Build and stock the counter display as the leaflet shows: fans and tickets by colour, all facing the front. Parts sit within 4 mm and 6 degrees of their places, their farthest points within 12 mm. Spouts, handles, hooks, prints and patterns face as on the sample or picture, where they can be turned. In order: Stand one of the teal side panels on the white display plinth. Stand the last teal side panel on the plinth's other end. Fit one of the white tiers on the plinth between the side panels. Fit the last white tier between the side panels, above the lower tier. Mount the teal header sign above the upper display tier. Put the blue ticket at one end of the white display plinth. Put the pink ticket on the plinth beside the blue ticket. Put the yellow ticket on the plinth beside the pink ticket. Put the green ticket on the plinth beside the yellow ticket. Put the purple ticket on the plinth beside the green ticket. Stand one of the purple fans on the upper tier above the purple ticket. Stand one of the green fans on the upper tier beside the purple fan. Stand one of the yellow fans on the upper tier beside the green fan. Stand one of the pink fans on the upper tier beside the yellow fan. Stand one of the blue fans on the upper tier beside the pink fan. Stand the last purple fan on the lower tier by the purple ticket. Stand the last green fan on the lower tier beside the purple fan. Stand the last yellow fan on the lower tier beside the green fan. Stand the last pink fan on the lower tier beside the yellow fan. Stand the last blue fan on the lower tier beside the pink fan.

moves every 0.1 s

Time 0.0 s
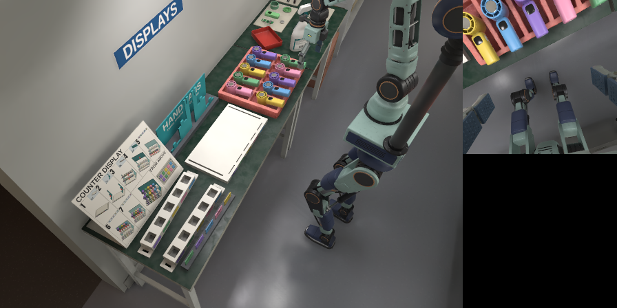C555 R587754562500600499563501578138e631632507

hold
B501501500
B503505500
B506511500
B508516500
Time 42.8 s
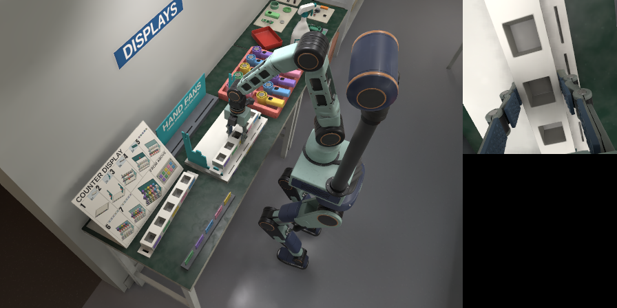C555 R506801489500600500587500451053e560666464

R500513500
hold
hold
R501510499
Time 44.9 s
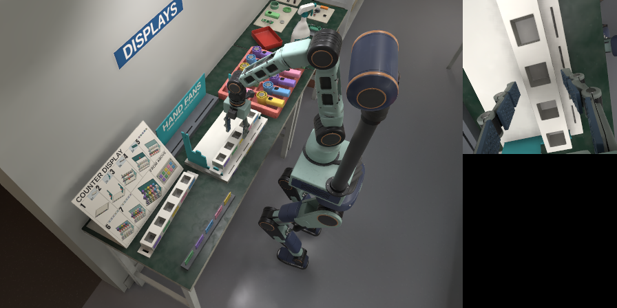C555 R505788486500600500588500452068e569663462

R484484467
R479486458
R476489453500499500500
R475491453500498500500
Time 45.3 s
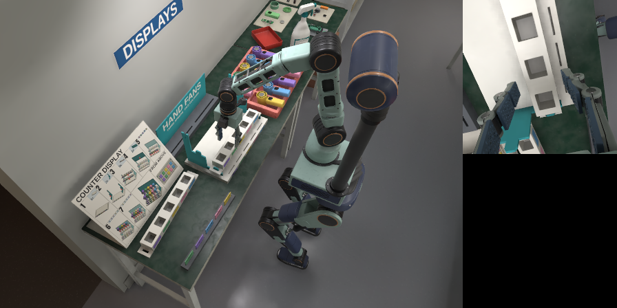C555 R496782468500600500588500453068e569663459

R474492453
R472493453
R469496457499499501500
R465499459499498501500
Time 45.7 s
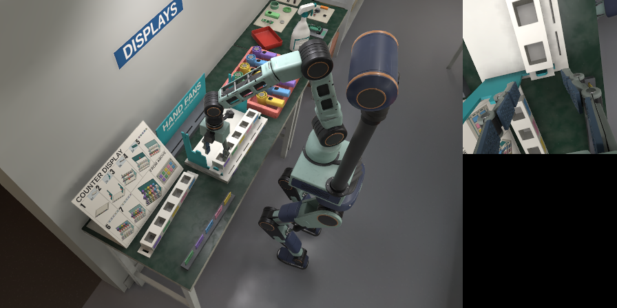C555 R483779448500600501589500455068e561666454

R461503463
R459507467500498500500
R458510468
R458512467499499501500
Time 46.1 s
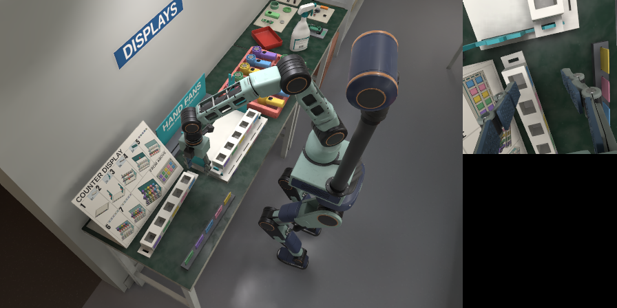C555 R465783433501600501590500457068e545674447

R460512465499499501500
R462512465500498501500
R463514463
R465514463499499501500
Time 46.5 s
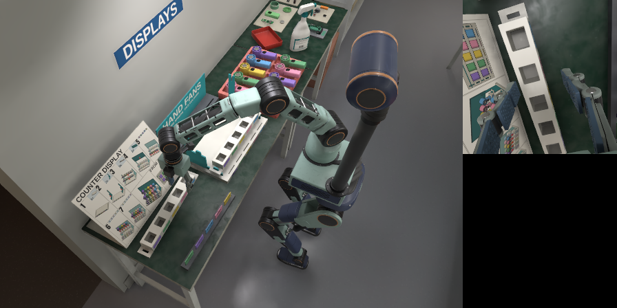C555 R449788417501600501591499459068e530688438

R468515465499499501500
R472516467
R481515477
R490511487
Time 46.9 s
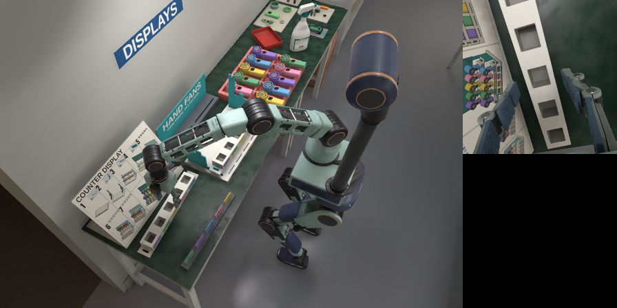C555 R439794406501600500591499459068e520703432

R496506495
hold
hold
hold
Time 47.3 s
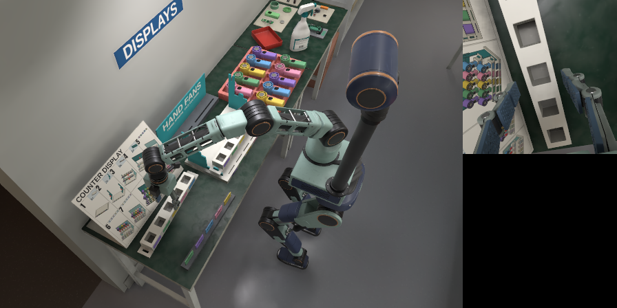C555 R438796405500600500591500459068e519705431

R500506501
R500515501
R500526501
R500533501500500501500
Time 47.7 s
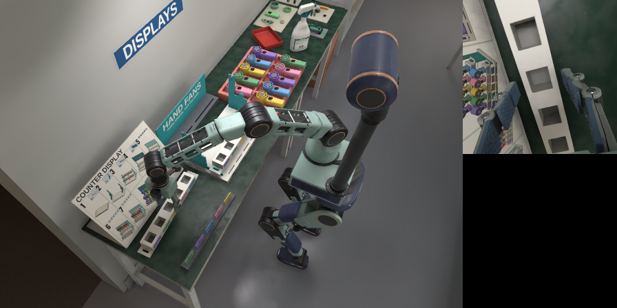C555 R438803405500600500591500459068e518706431

R500529501
R500520500
R500509500
R500503500
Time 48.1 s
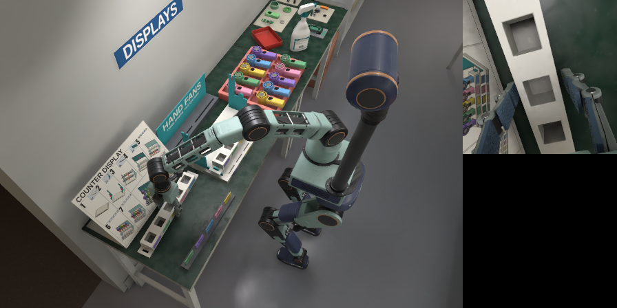C555 R438811405499600500591500459068e517709430

hold
R500500500500500500474
hold
hold
hold
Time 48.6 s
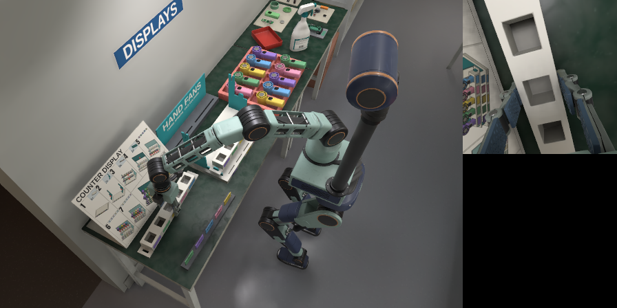C555 R438811405499600500591501459053e517709430

hold
hold
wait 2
R500493500
R500484500
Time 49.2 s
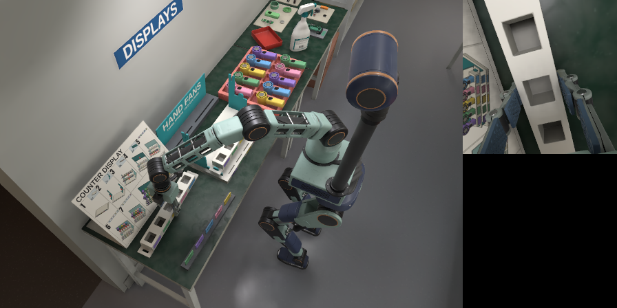C555 R438811405499600500591500459053e517709430

R501470500
R502458501
R504450502500501500500
R507447503
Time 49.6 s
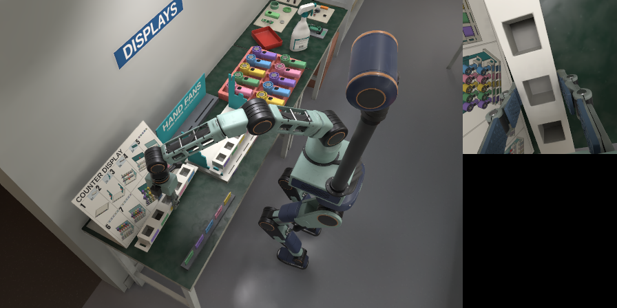C555 R439797405499600500591501459053e521702431

R511447505500501500500
R515448508500502500500
R520452513
R523457518500501499500
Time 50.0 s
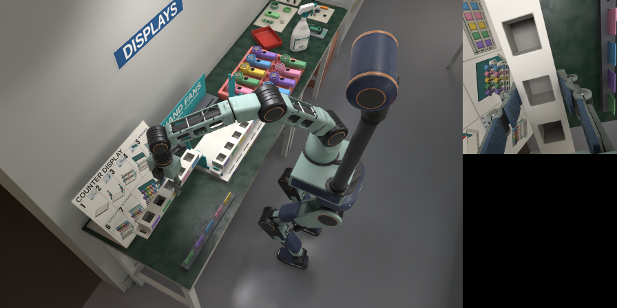C555 R446772409499600500590501457053e530690435

R527463526
R530468532500501499500
R531474537501502499500
R529479539
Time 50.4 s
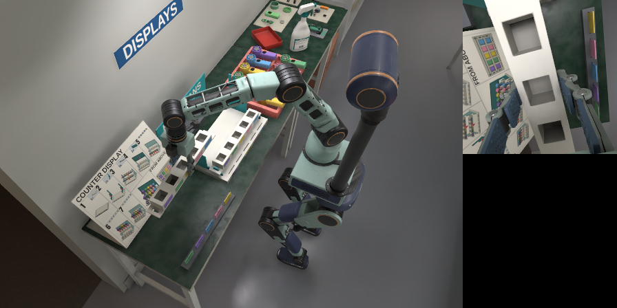C555 R458758422499600500589501455053e543676442

R527483542500501499500
R527483546500502499500
R525484546
R524484545501501499500
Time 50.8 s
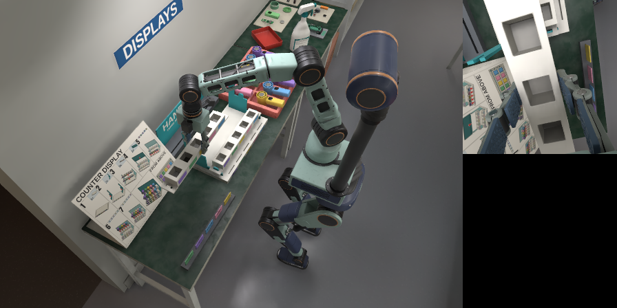C555 R470751441499600500589500454053e556668451

R524484545501501499500
R523483544501502500500
R522482542
R520483538500501499500
